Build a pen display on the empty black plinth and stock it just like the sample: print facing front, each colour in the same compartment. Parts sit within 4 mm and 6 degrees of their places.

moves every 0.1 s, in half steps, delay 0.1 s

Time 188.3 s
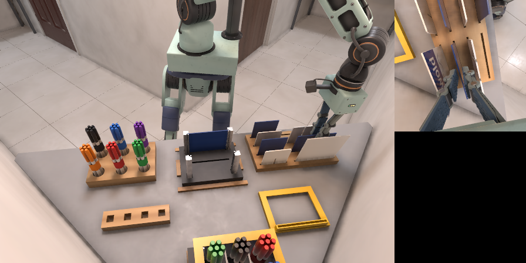C547 R593632371500600500488500599013e536511413

hold
hold
R500500500500500500487
hold
hold
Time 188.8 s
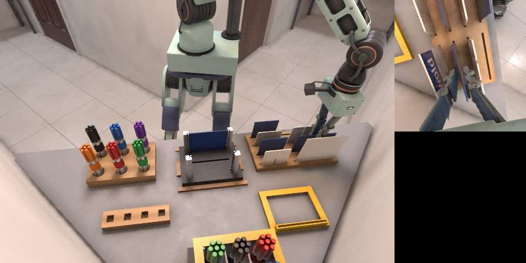C547 R593634371500600500488500599013e536512413

hold
hold
hold
R500498500
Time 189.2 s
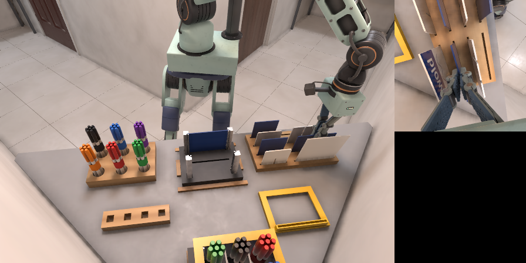C547 R593634371500600500488500599002e536512413

R500488500
R500476502
R500458500
R498442500
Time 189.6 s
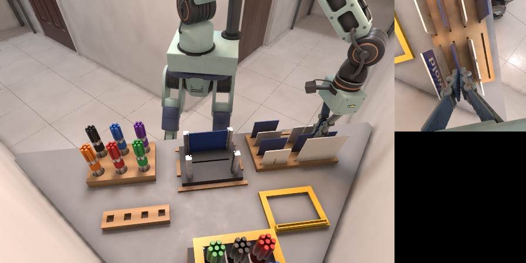C547 R593631371500600500488500599001e536510414

R487422496
R477412494500500502500
R457412487
R438430482
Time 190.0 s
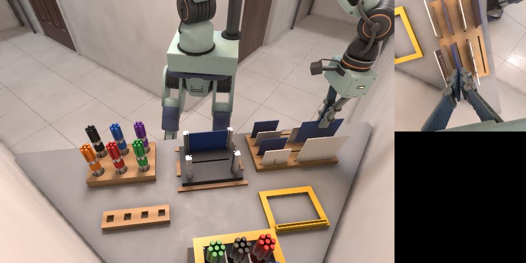C547 R590615370500600500488500599001e530504419

R419454477
R406474473500500502500
R398486470
R398490470501500504500
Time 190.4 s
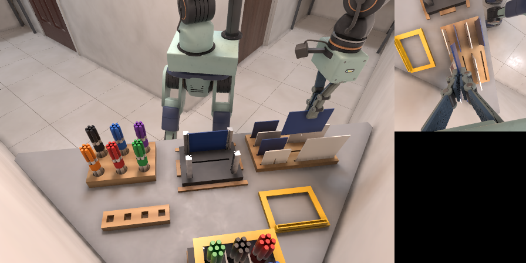C547 R574604365500600500488500599001e519497423

R396492471
R400492472
R400492472498500502500
R398492470
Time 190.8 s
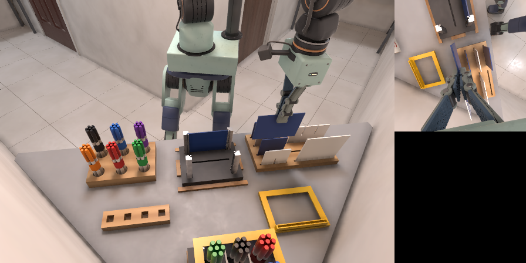C547 R554602360499600500488500599001e511494426

R398492470
R398492470501500504500
R400492472
R406494473
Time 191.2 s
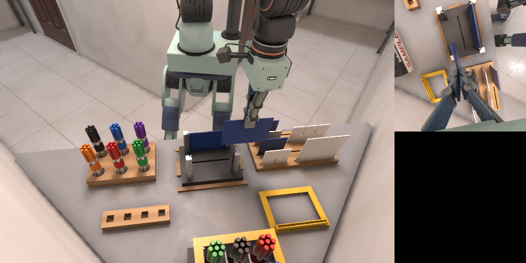C547 R529600353497600499488500599001e503492427

R425500478
R444508483
R470516491498500502500
R489520498
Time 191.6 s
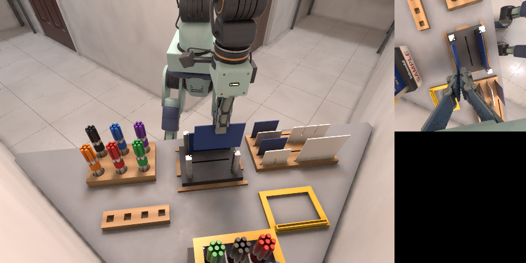C547 R512600348497600500488500599001e499493426

R498514500
hold
hold
hold
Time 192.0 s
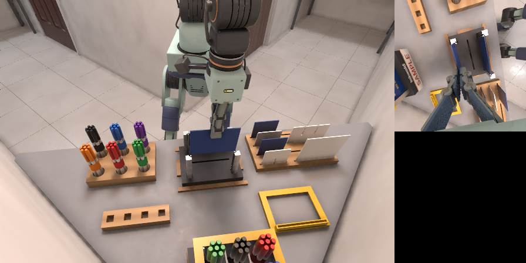C547 R511603347496600499488500599001e498494425

R502506500
R500510502
R500510502
R500508500
R502508500
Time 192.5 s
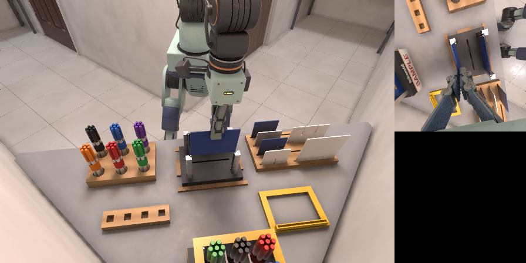C547 R511605348496600499488500599001e498494424

R504508499
R504510501
R500510500
R500506500
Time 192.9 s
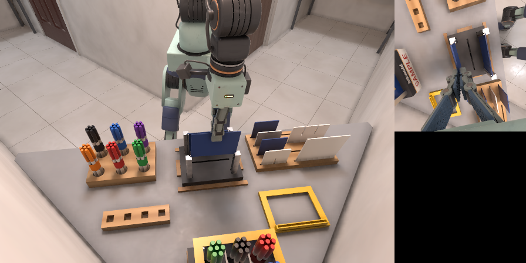C547 R512607348496600499488500599001e499494423

hold
R500500500
hold
hold
hold
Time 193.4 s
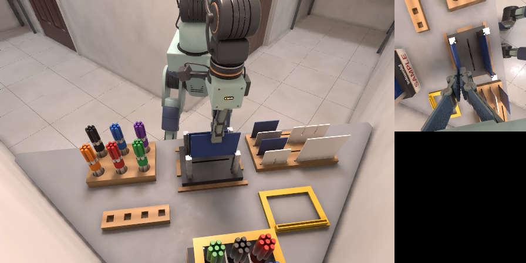C547 R511608347496600499488500599001e498495423

R500510500
R498522500500500498500
R496536499501500496500
R494546499501500494500
